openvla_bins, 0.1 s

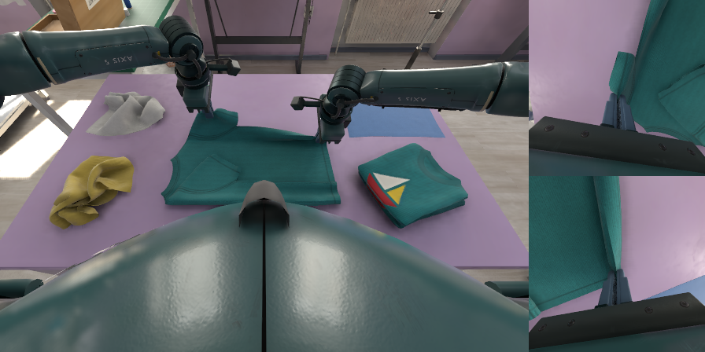R 157 -110 614, 0 28 96, 0 -96 28, 3. L -149 -173 586, 0 33 94, -1 94 -33, 3. Base. Head 0 57. Camera 1310, 0 -54 -84

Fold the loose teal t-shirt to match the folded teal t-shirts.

128 129 126 134 128 128 7 128 133 122 134 128 128 3 128 128 128 128 128
